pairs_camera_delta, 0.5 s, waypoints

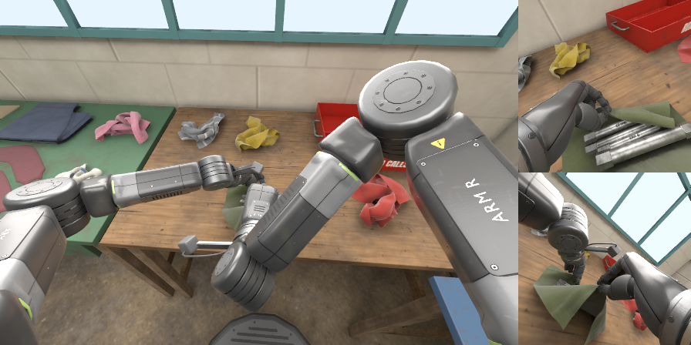R 3 73 513, 11 15 98, 17 -98 13, 0, tips 14 41 125, 21 51 126, 4 50 126, -13 47 121, -27 49 109. L 6 57 695, 41 68 61, -19 72 -67, 0, tips 10 -46 121, 22 -51 123, 7 -45 63, -10 -43 56, -22 -42 51. Base. Head 4 46. Camera 1378, 0 -66 -75

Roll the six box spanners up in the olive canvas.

R: position x=+0 y=+0 z=-1 thumb thumb_x=+3 thumb_y=+26 thumb_z=-11 index index_x=-2 index_y=-14 index_z=-6 middle middle_x=+1 middle_y=-9 middle_z=-4 ring ring_x=+0 ring_y=+0 ring_z=+0 little little_x=+0 little_y=+0 little_z=+0 | L: position x=-2 y=-8 z=-24 rotation rx=-5.8 ry=-0.7 rz=+0.5 thumb thumb_x=+6 thumb_y=-1 thumb_z=+0 index index_x=-4 index_y=+3 index_z=-1 middle middle_x=+0 middle_y=+1 middle_z=+1 ring ring_x=+0 ring_y=+0 ring_z=+0 little little_x=+0 little_y=+0 little_z=+0 | base forward=+0 left=+0 turn_left=+0.0 | head pan=+0.1 tilt=+0.0
